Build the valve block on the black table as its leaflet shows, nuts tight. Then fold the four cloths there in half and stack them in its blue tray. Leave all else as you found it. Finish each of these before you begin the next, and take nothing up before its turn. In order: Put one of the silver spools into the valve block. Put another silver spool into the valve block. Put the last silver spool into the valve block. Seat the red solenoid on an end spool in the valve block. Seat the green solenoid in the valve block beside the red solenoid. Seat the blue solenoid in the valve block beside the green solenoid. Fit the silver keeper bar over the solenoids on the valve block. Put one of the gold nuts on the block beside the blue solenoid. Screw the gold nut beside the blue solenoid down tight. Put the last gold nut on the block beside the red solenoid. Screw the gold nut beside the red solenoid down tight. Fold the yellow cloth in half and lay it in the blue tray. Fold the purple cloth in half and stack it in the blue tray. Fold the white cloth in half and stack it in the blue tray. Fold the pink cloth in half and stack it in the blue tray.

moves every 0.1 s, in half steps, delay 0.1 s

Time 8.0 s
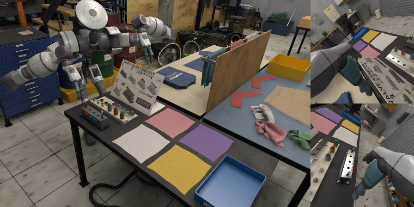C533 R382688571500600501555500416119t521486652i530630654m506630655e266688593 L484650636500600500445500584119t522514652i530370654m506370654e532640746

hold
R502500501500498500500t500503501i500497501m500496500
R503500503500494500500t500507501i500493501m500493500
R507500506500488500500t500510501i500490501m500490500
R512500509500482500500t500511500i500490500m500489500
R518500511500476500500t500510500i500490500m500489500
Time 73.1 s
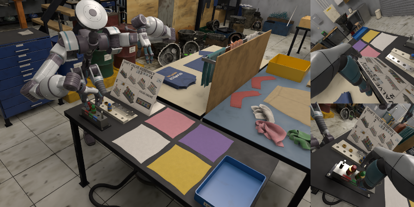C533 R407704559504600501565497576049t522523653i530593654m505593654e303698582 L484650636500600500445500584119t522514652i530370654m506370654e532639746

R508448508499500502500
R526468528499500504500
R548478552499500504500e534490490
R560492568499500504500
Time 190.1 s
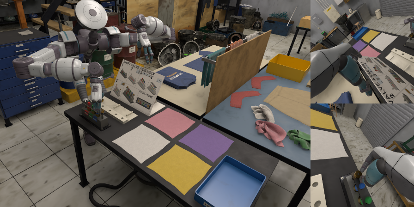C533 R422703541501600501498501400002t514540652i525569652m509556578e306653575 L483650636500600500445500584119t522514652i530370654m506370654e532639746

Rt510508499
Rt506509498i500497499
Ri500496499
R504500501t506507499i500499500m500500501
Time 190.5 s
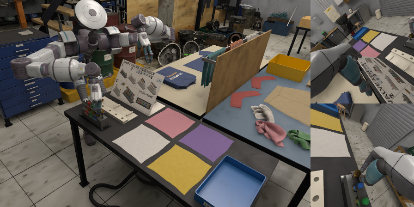C533 R421704541502600500514500401000t516541652i525567653m509556578e301654575 L483650636501600500445500584119t522514652i530370654m506370654e532639746

R502500501t506500500i499506501m500498504
Rt505492501i498514502m500500508
Rt505490501i498516502m500499508
Rt505490501
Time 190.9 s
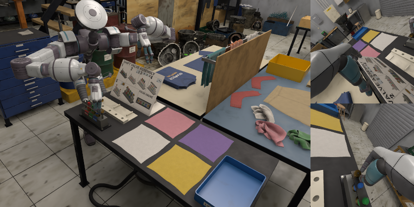C533 R421704541502600500514500401004t517540652i524573654m509555583e301654575 L483650636500600500445500584119t522514652i530370654m506370654e532639746

Rt505493501m500500503
Rt506494501m500500503
Rt506494501
Rt506494501m500500503
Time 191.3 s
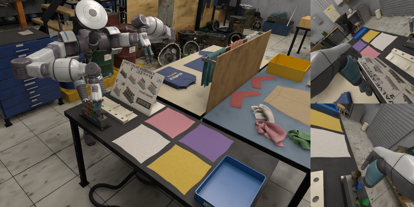C533 R421703541502600500514500401016t519533653i523585655m509555589e301654575 L483650636500600500445500584119t522514652i530370654m506370654e532639746

Rt506494501m500500503
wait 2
Rt507494502
R503500503
Rt507493502
hold
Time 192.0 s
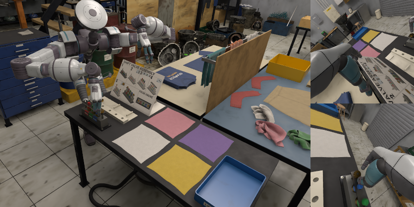C533 R421703541502600500514500401017t520532653i523585655m509554593e301654575 L483650636500600500445500584119t522514652i530370654m506370654e532639746

R503502505
hold
R505502505500496500500
R506502510500476500500
R507502512500456500500
R500500500500502500500t506494500
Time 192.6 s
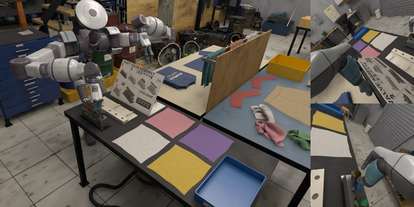C533 R422703541501600500524500403017t522532654i523585655m509554593e300654576 L484650636500600500445500584119t522514652i530370654m506370654e532639746

hold
hold
Rt503496500
hold
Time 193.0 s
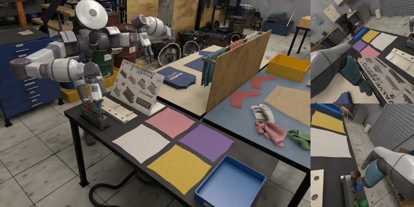C533 R422703540502600500519500402020t523529653i523585655m509554593e300655576 L484650636500600500445500584119t522514652i530370654m506370654e532639746

Rt502496501i499501500
R501502502500502500500t501492501i499505500e506490500
R501502502500506500500t501488500i499508499e504492499
R501502504500508500500t501485500i499508499
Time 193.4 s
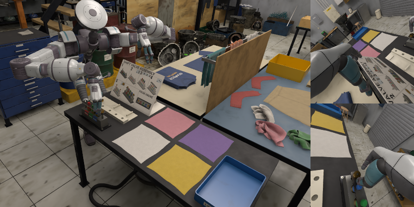C533 R421703540502600500518499402022t523528653i522588655m509554593e300655576 L484650636500600500445500584119t522514652i530370654m506370654e532639746

R501502504501510502500t501485500
R503502505501510502500t500484500
R499502502499508502500
R498502501500508500500t497500500
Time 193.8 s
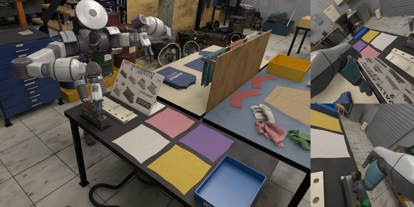C533 R422703541502600500512500401041t524513653i521594654m509554593e302654575 L484650636500600500445500584119t522514652i530370654m506370654e532640746

R500500500500508500500t498507500
R500500500500508500500t498509500
R500500500500506500500t498509500
Rt498507500
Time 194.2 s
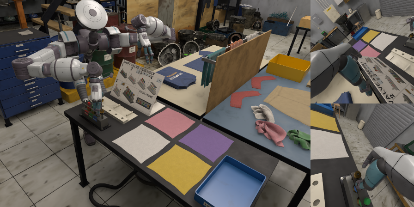C533 R422703541502600500506500400035t522518653i521594654m509554593e303654575 L484650636500600500445500584119t522514652i530370654m506370654e532640746

hold
Rt498503500
hold
R500500500
Rt498499500
hold
Rt499498500
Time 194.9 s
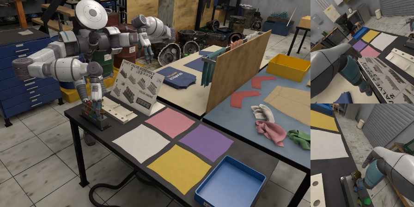C533 R422703541502600500505500400030t521524653i521594654m509554593e304654575 L484650636500600500445500584119t522514652i530370654m506370654e532640746

hold
Rt499497500
Rt499496501
hold
R501500504500486500500
R502502507500464500500t498496500
R502502509500450500500
R498502508501446498500
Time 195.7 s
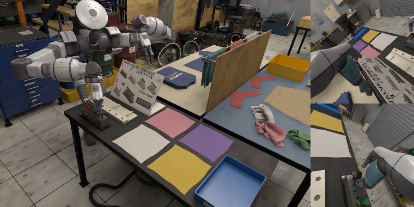C533 R423703542501600500521500402032t523522654i521594654m509554593e301655575 L484650636500600500445500584119t522514652i530370654m506370654e532640746

R496502507501444498500
R498500499500502500500t493494500
Rt490493499
R501502498t488493499
